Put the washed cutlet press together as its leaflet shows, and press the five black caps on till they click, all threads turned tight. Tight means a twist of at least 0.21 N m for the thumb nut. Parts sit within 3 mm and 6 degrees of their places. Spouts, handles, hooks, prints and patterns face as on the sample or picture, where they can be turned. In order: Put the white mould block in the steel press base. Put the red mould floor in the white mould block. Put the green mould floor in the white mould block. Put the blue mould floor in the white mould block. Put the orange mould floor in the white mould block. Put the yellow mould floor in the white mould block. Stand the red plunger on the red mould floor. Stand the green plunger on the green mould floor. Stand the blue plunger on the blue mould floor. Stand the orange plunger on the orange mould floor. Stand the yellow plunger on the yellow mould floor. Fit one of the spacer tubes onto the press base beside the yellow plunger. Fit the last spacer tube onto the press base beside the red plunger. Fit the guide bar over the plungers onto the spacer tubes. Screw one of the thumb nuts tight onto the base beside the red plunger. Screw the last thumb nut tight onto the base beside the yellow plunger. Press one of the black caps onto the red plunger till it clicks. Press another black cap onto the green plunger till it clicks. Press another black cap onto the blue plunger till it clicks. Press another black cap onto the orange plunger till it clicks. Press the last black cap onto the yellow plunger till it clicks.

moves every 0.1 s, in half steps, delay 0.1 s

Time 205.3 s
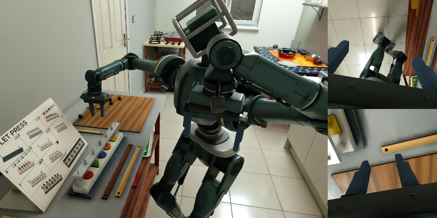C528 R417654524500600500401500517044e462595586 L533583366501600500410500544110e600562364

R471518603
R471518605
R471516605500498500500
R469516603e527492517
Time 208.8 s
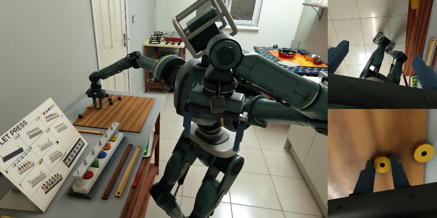C528 R397682596500600500401500513027e464596588 L533583366501600500410500544110e600562364

R502462490500496500500
R505448464500492500500
R510448434500486500500
R515456413500484498500
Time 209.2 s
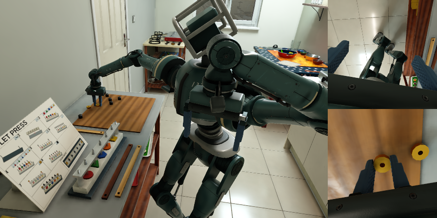C528 R397674591500600500400500508027e468592590 L533583366501600500410501544110e600562364

R517466403498484498500
R515474398498484500500
R517478397500484500500
R517480397500482500500
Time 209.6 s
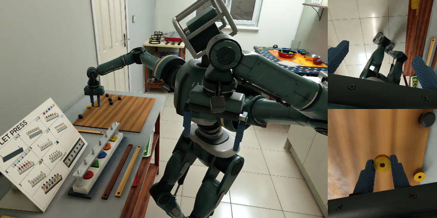C528 R401667570500600500400500495027e469591591 L533583366501600500410501544110e600562364

R517482397498482500500
R517484395498482498500
R517484395500484498500
R517484395500484500500
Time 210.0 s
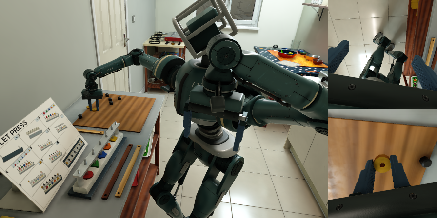C528 R404663547500600500402500482027e464594587 L533583366501600500410501544110e600562364

R517482397500482500500
R517482397500482500500e459518463 Le502500500
R517484397498484500500
R517482397498484500500
